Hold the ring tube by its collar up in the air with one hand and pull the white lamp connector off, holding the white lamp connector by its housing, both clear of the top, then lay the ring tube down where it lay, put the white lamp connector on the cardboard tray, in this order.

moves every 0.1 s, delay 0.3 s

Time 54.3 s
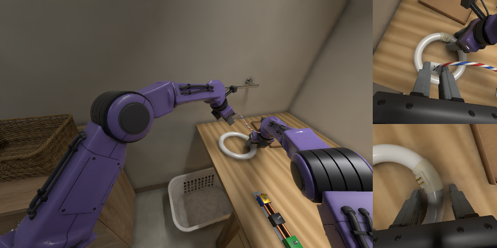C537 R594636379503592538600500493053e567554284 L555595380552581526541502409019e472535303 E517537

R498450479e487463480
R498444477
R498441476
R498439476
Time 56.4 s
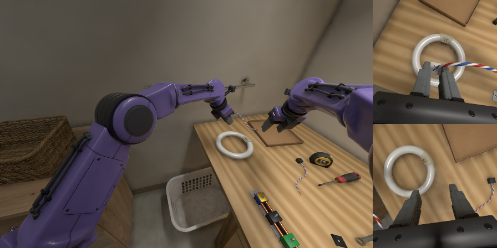C537 R593591360503592538600499493053e560523263 L554595381551582526545500411019e473536303 E517537

L502500500 B509499426
B510499420
R501500499 B510499416
R501500499 L501500499 B510499414
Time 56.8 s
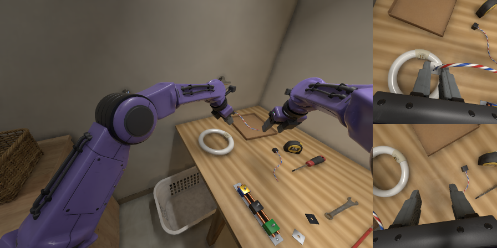C537 R593591360503592538600499493053e560523263 L554595381551582526545500411019e473536303 E517537

B510499414
B510499414
B510499417
B510499420
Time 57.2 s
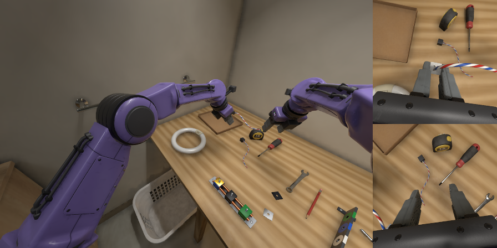C537 R593591360503592538600500493053e559523263 L555595381551582526545500411019e473536303 E517537

B509499426
B508499433
R499499500 L499499500 B507499442
B506500452
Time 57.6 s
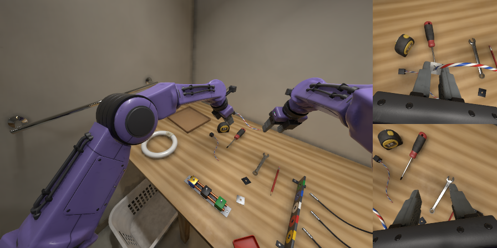C537 R593591360503592538600500493053e559523263 L555595381551582526545500411019e473536303 E517537

L498499500 B504500462
R498500501 L498500500500500499500 B503500473
L498499500 B502500484
R497500501 L497499501
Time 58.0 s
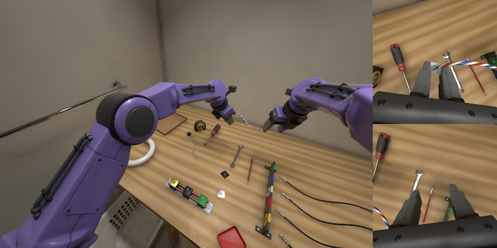C537 R593591360503592538600500493053e559523263 L555595381551582526545500411019e473536303 E517537

R498500501
hold
hold
L501500499
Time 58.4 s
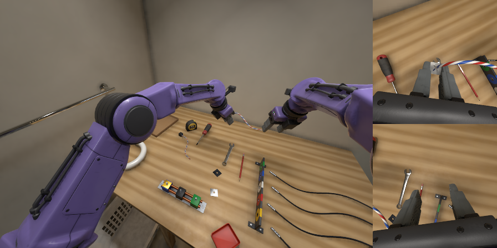C537 R593591360503592538600500493053e559523263 L554595381551582526545500411019e473536303 E517537

hold
hold
hold
hold
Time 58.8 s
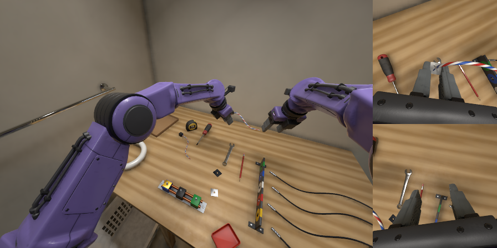C537 R593591360503592538600500493053e559523263 L554595381551582526545500411019e473536304 E517537

L491500503500498500500
L479500508500495500500
L462500515500491500500
L448501520500488500500
L438502523500485500500
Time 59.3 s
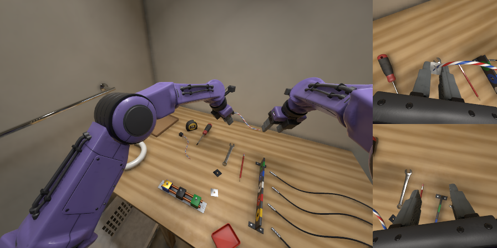C537 R593591360503592538600500493053e559523263 L554595381551582526545500411019e473536303 E517537

L432503525500484500500e477483494
L430504526500483501500
L429504526500483501500
L429505527500483501500
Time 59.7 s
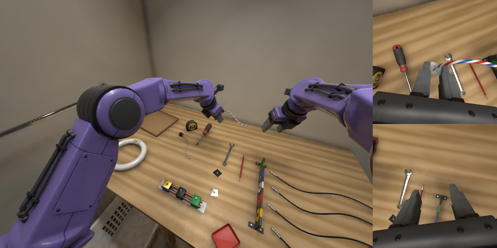C537 R593591360503592538600500493053e559523263 L541596386549582532555500416019e466531303 E517537

L429506526500483500500
L429507526500483500500e484496500
L429508526500483500500e486498501
L430508526500483500500e487500503
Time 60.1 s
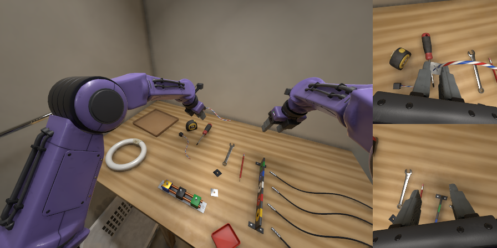C537 R593591360503592538600500493053e559523263 L519597394542582540569500427019e460527301 E517537

L430509526500483501500e485503506
L430510525500483501500e484505508
L429512525500483501500e484507509
L429513525500483500500e488510510
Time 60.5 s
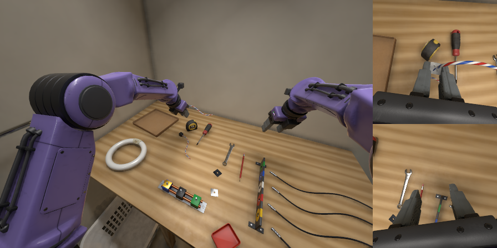C537 R593591360503592538600500493053e559523263 L498599402535582546580500440019e455526301 E517537

L430514525500483500500e491512512
L430516525500483500500
L431518525500483501500
L432520524500483501500
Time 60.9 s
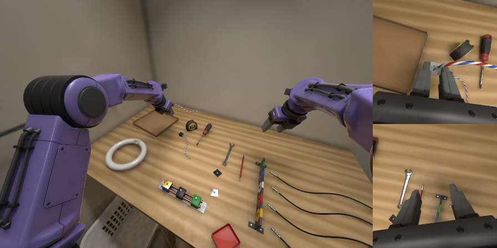C537 R593591360503592538600500493053e559523263 L476602410526582551590500456019e449528304 E517537

L432523524501483501500
L435526522501483500500
L439529521501484500500
L449527517500486500500
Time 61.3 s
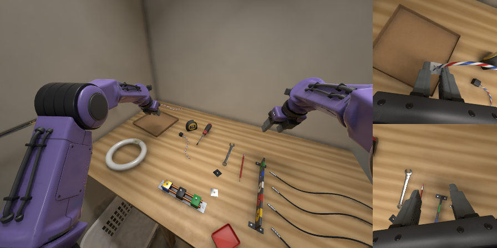C537 R593591360503592538600500493053e559523263 L455608417516582555596500472019e446533309 E517537

L461524513500489500500
L476515508
L488508504
hold
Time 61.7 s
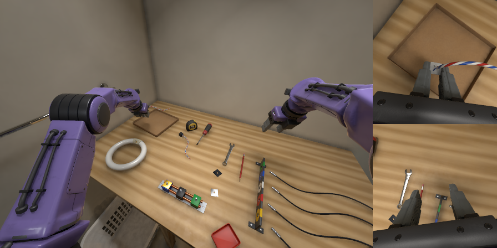C537 R593591360503592538600499493053e559523263 L436616424507582557599500489019e442542314 E517537

hold
hold
hold
hold
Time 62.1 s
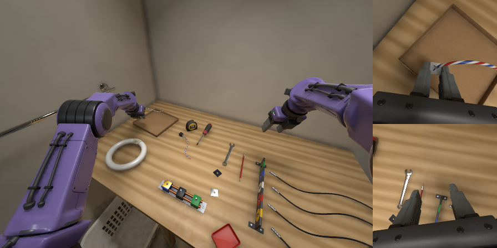C537 R593591360503592538600499493053e559523263 L430620426503582557600500495019e441546316 E517537

hold
hold
hold
L500505501
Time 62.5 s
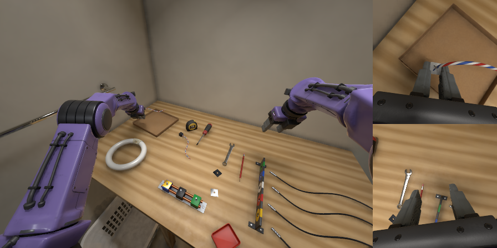C537 R593591360503592538600499493053e559523263 L430620426503582557600500495019e441546316 E517537

L500510502
L500520503
L500527505
L500530505
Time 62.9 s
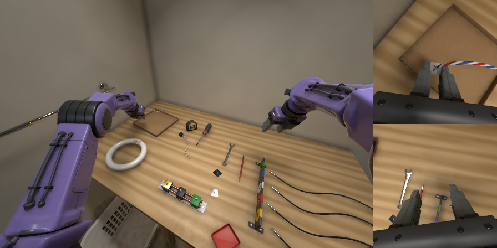C537 R593591360503592538600500493053e559523263 L430620426503582557600500495019e441547317 E517537

L501530505
L501525503
L500520502
L500513501
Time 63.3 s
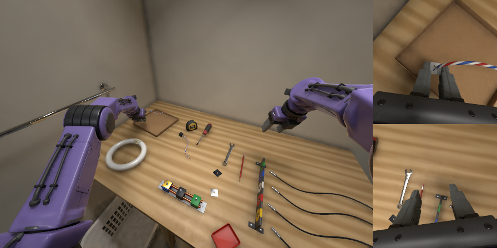C537 R593591360503592538600499493053e559523263 L430627427503582557600500495019e440551319 E517537

L500509500
hold
hold
hold
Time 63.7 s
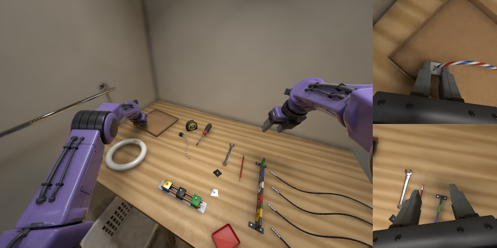C537 R593591360503592538600499493053e559523263 L430634428503582557600500495019e440556320 E517537

L500501500
L500501500500500500530
hold
hold
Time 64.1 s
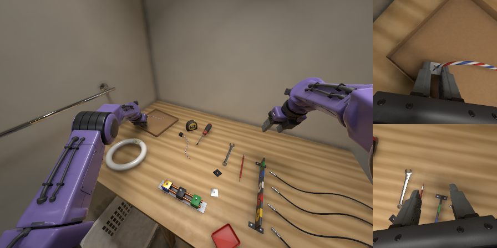C537 R593591360503592538600499493053e559523263 L430635428503582557600500495019e440557321 E517537

hold
L500498498
L500497494
L499492488
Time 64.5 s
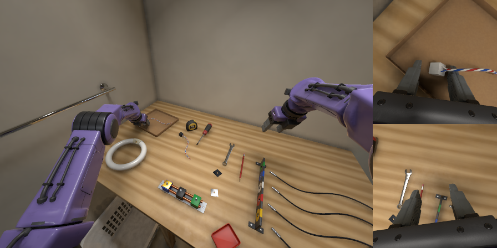C537 R593591360503592538600499493053e559523263 L430636428503582557600500495049e440557320 E517537

L499486481
L499475475
L499462471
L499450468
